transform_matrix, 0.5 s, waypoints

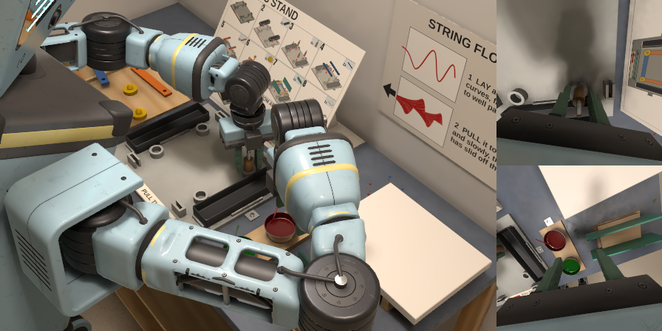R 394 -317 147, 0 0 -100, -33 -94 0, 62. L 509 -93 41, -1 -1 -100, 89 -47 0, 32. Base. Camera -193 -803 995, 51 51 -69, 71 -71 -1
right matrix: 0.943 -0.332 0.003 0.394 -0.332 -0.943 0.000 -0.317 0.003 -0.001 -1.000 0.147; gripper: 0.062
left matrix: 0.465 0.885 -0.009 0.509 0.885 -0.465 -0.006 -0.093 -0.009 -0.005 -1.000 0.041; gripper: 0.032
base: 0.000 0.000 0.000

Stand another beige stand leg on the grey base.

left matrix: 0.465 0.885 -0.009 0.503 0.885 -0.465 -0.005 -0.081 -0.009 -0.005 -1.000 0.120; gripper: 0.038
